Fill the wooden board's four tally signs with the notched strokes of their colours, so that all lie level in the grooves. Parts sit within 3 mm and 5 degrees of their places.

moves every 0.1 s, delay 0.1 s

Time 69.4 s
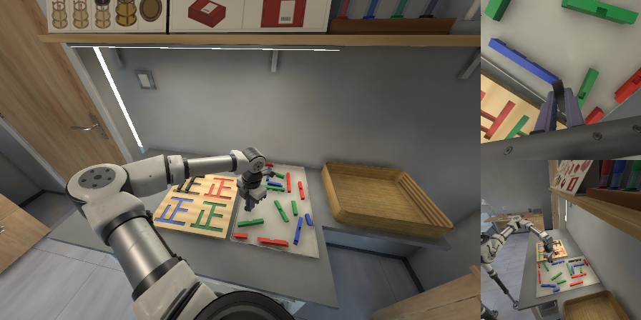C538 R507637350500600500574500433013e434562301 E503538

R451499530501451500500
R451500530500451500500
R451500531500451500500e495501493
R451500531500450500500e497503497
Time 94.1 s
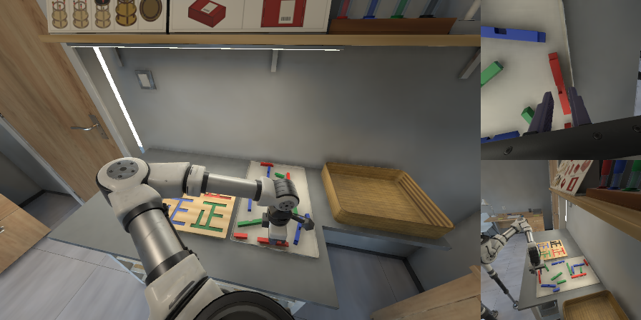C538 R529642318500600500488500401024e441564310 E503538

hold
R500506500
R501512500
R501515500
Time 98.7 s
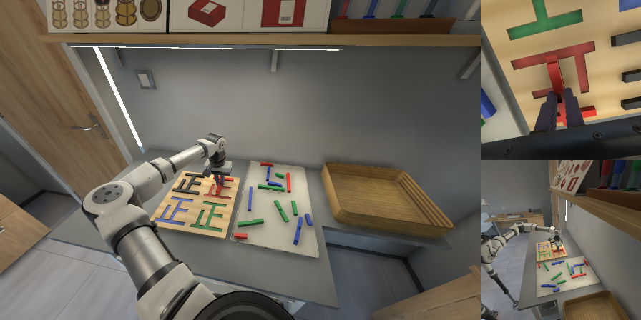C538 R476642381500600500401500516013e433576303 E503538

R500505501
R500504501
R500503500
R500503500
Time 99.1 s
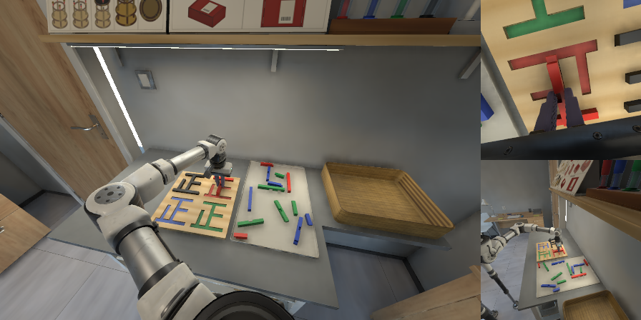C538 R476645382500600500401500516013e433577303 E503538

R500504500
R500505500
R500505500
hold
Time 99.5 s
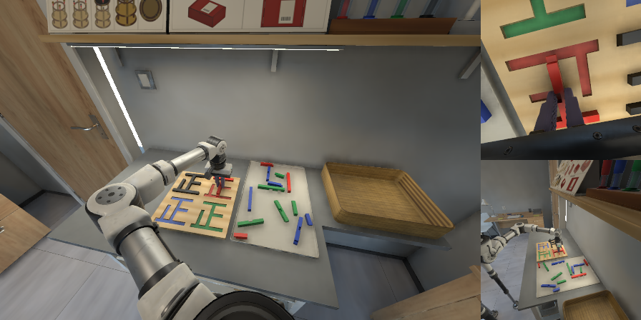C538 R476646382500600500401500516013e433578303 E503538

hold
hold
R500500500500500500511
hold
hold
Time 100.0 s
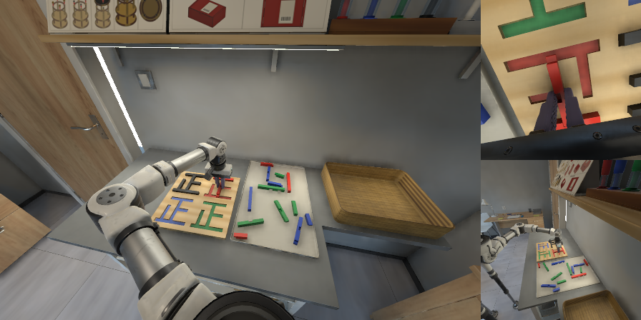C538 R476647382500600500401500516013e433578303 E503538

hold
R500498500
R500495500
R501490499500499500500
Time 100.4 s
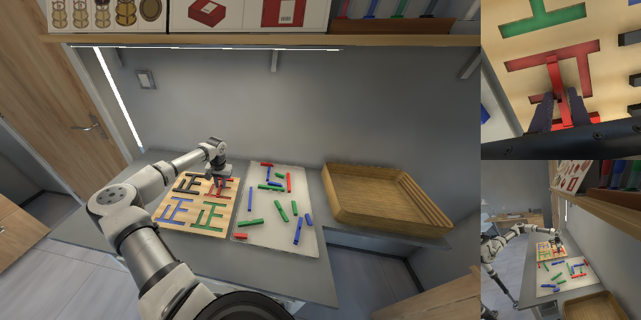C538 R476647382500600500401500516024e433578303 E503538

R502486495500496500500
R505486486500489500500
R510487474500479500500
R515490460499468500500
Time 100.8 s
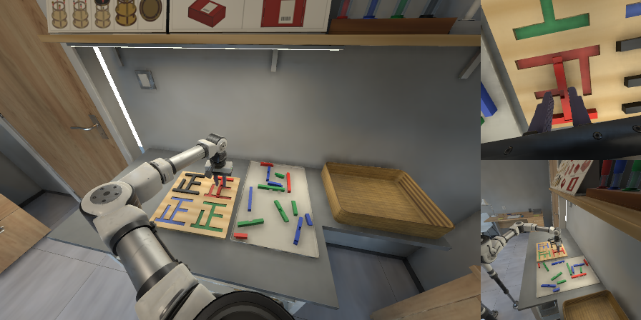C538 R477642379500600501400500508024e432575302 E503538

R520496448499458500500e483493475
R523499441500452500500
R525501438500450499500
R525501438500450499500
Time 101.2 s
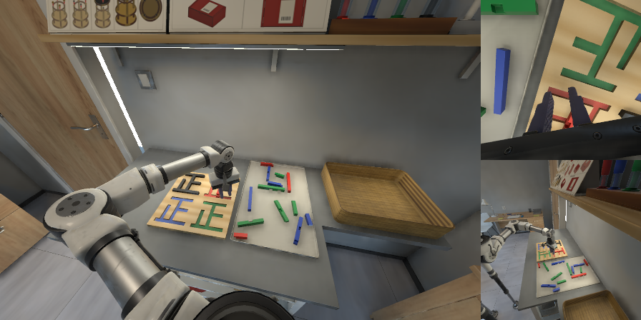C538 R486639359499600501412500452024e426571292 E503538

R524501438499450499500
R522502443499453499500
R519504453499461499500
R514504466499473499500
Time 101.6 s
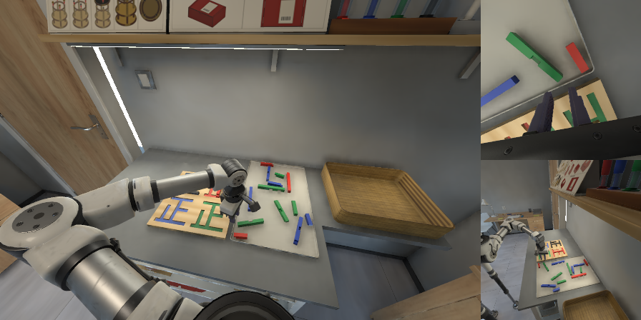C538 R496639333500600501466501406024e422566284 E503538

R508504481499484500500
R503504491500493500500
R501504497500498500500
hold
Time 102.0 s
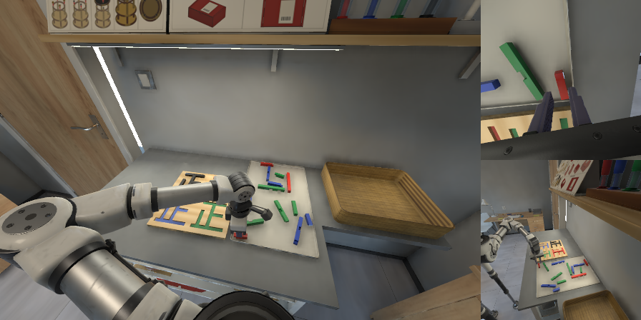C538 R500641323500600500493500400024e422565282 E503538

hold
hold
R501507500
R502513499
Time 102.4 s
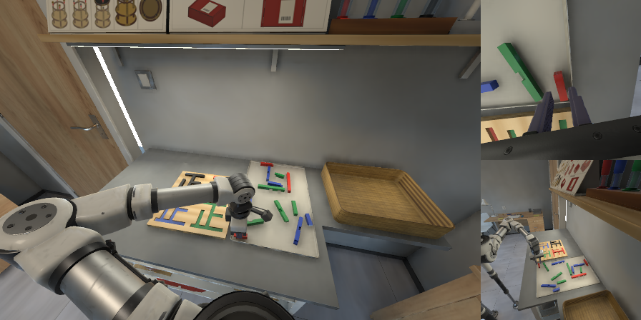C538 R500641323500600500493500400024e422565283 E503538

R502515499
R501514500500500500476
R500509500
hold
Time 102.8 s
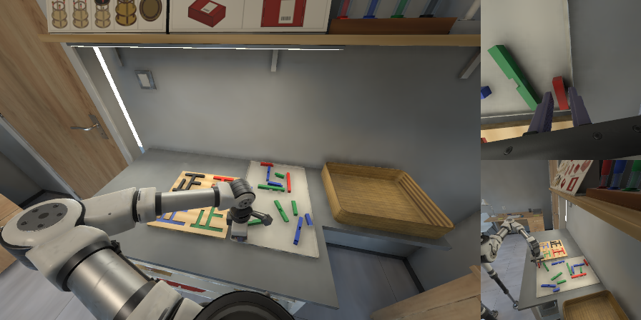C538 R501647323500600500493500400024e422568285 E503538

R500501500
hold
hold
hold
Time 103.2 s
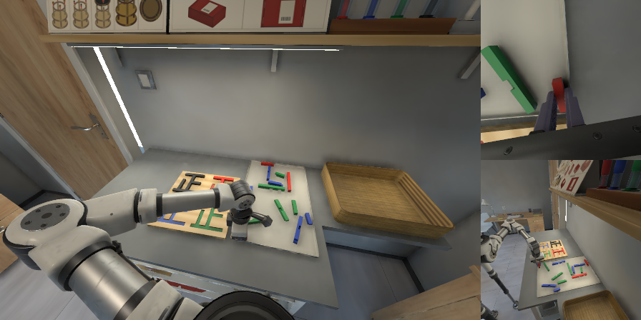C538 R501648323500600500493500400013e422569285 E503538

hold
R500496501e499503499
R500490501e498499497
R499483503
R498479507
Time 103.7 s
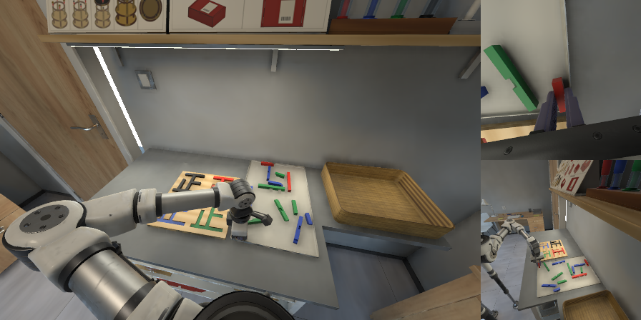C538 R501646323500600500494500400013e422569284 E503538

R495480517500501500500
R491483529
R488490541500502499500
R485496550500503500500
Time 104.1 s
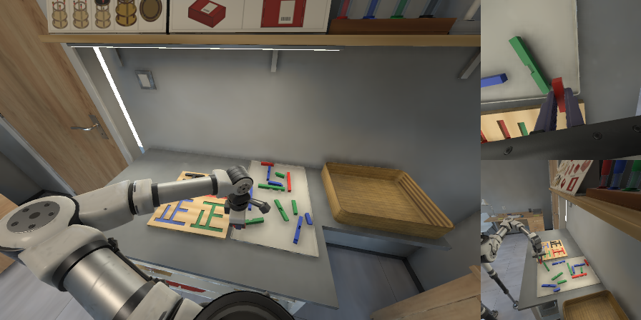C538 R499639328500600500493500400013e423565284 E503538

R484499555500503500500
R484500557
R483500557501502500500
R483500556501503501500
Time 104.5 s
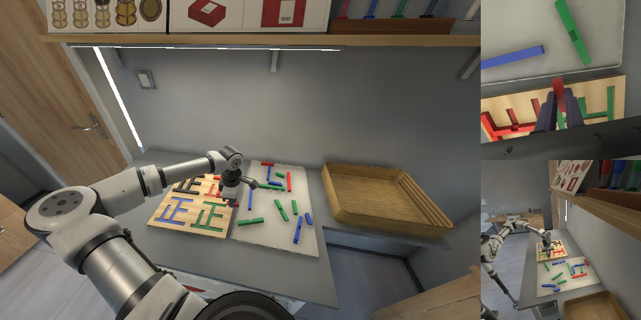C538 R491637353500600499489499401013e426567292 E503538

R484502552501503501500
R487504546501502500500
R490505534
R493506522501501500500
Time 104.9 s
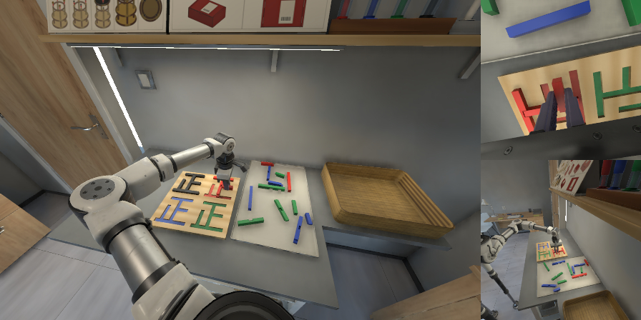C538 R485638372500600499486499401013e433570302 E503538

R497506511
R499506504
R500505501
R500503500
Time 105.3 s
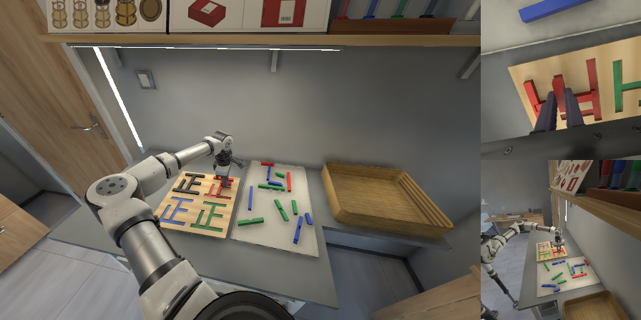C538 R482640381500600500484500401013e435572305 E503538

hold
hold
hold
R500502499500500501500
R500504499
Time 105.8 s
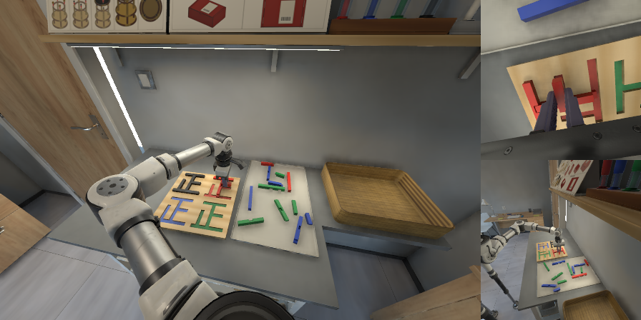C538 R482641381500600500484500401013e435572305 E503538

R500505500
R500505500
R499505500
R499505500
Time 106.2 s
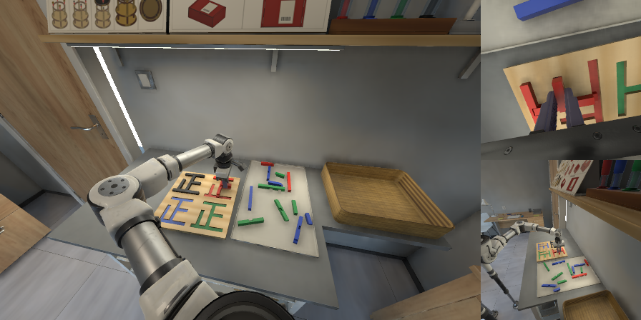C538 R482643380499600500484500401013e435573305 E503538

R499505500
R499504500
R500503501
R500503501
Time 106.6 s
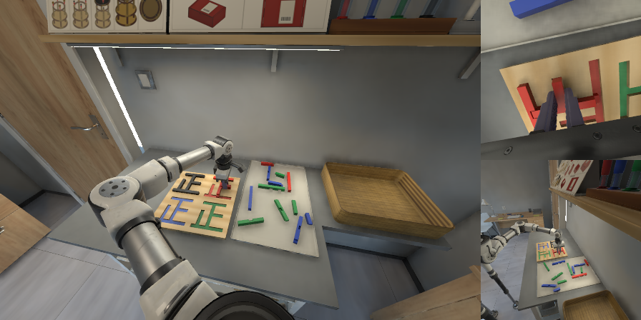C538 R482645380499600500484500401013e435574305 E503538

R500504500
R500505500
hold
hold
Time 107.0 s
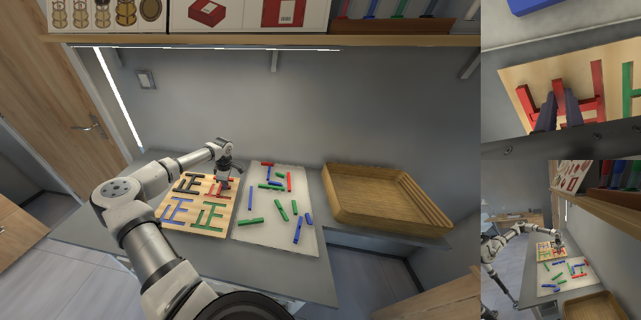C538 R482647381499600500484500401013e435575305 E503538

hold
R500500500500500500511
hold
hold
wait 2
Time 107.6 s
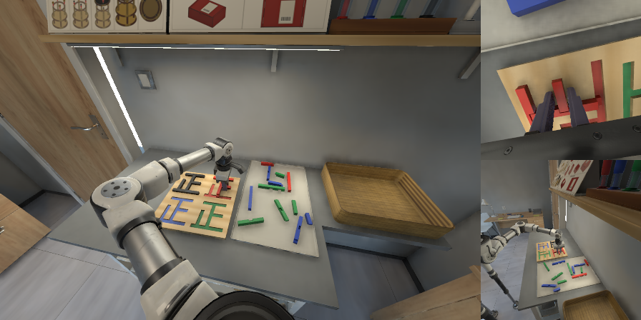C538 R482647381499600500484500401024e435575305 E503538

hold
R500498500
R500495500
R502491500500501500500
R504487502500503500500
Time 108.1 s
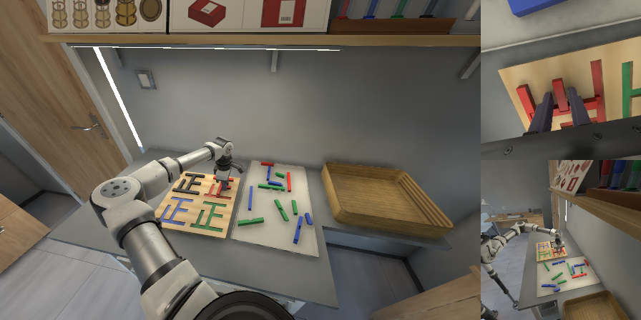C538 R482647381499600500484500401024e435574305 E503538

R512485506500510500500
R524486512500520500500
R538491518500532500500
R550496523500542500500
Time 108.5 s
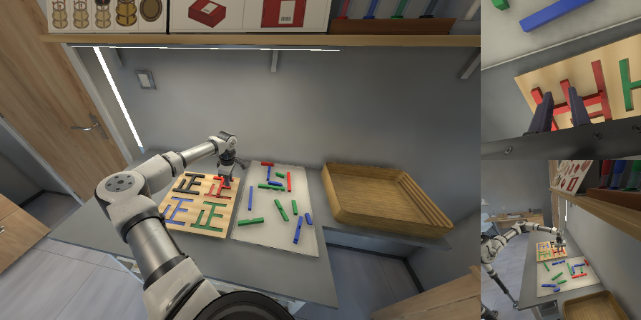C538 R487640384500600500469500405024e439572309 E503538

R556499526500548500500
R559500528500550500500
R559500529500550500500
R559501528500550500500
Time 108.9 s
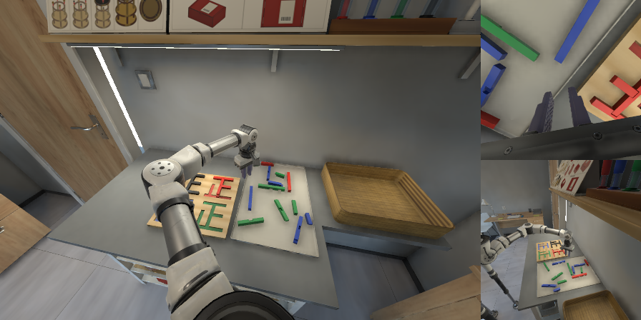C538 R510639395500600500416500445024e456574323 E503538

R552502525501545500500
R542503520501536500500
R528504514501525500500
R516504508501514500500
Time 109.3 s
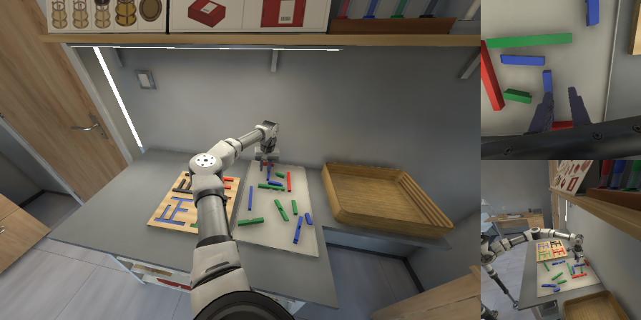C538 R530640405500600499400500502024e479577333 E503538

R506504504501506500500
hold
R500502501
R500501500500500500500
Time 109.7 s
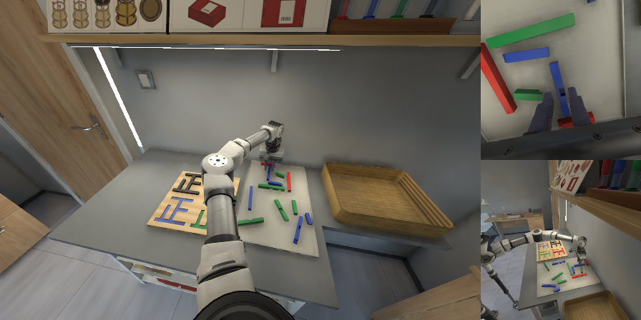C538 R536642408500600500402500521024e485578334 E503538

hold
hold
hold
R501506502
R502512504
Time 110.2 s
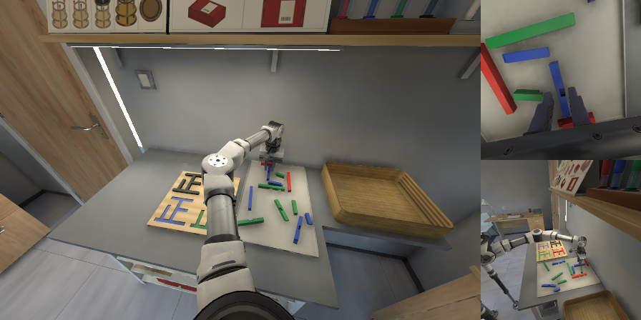C538 R536642408500600500402500521024e485578334 E503538

R502515504
R501514502500501500500
R500509500
hold
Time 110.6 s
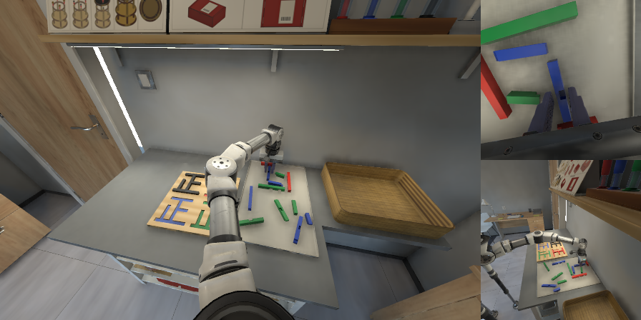C538 R537647409500600500402500521024e487581335 E503538

hold
R500500500500500500476
hold
R500501500
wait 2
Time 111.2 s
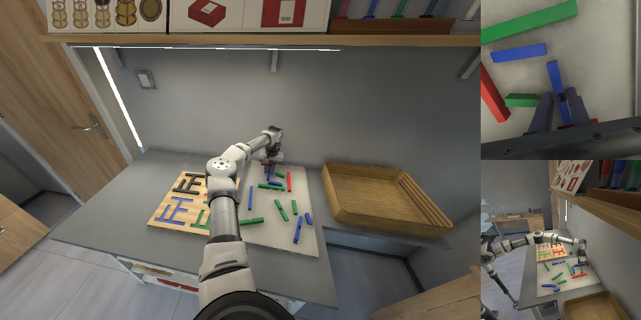C538 R537648409500600500402500522020e487582335 E503538

hold
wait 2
R500495500
R500490500
R497483499500498500500
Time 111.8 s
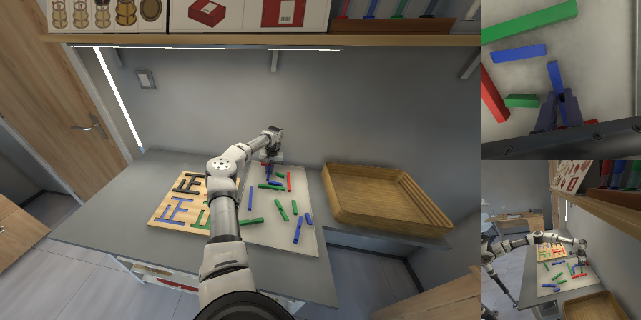C538 R537648409500600500402500522013e487582335 E503538

R492479497500496500500
R481479491500491500500
R469483486500486500500
R454490481500480499500
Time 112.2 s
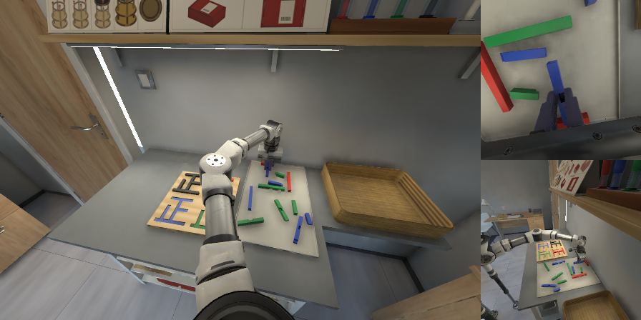C538 R533640407499600500401499515013e481577334 E503538

R445496477499475499500
R439499475499473500500
R438501473499472500500
R438501473499472500500
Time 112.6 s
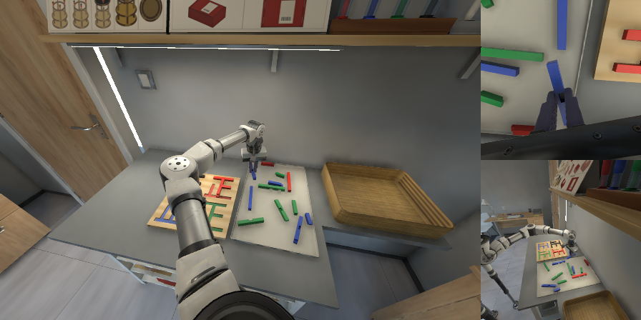C538 R515637399500600501401500486013e459574324 E503538

R438500473499472500500
R437500473499472500500
R437500473500472500500
R438500474500472500500e465500459
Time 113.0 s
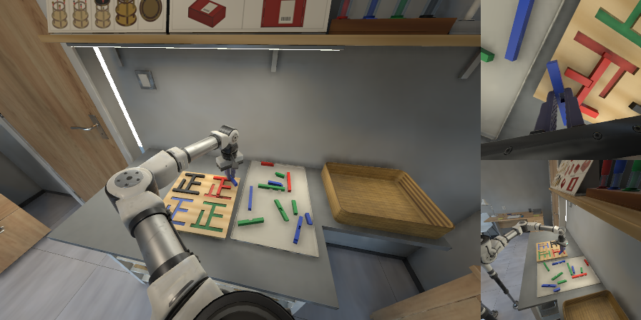C538 R485637386500600500418500442013e438572309 E503538

R438500474499472500500
R438501473499472500500
R439501474500473500500
R444502476500475500500
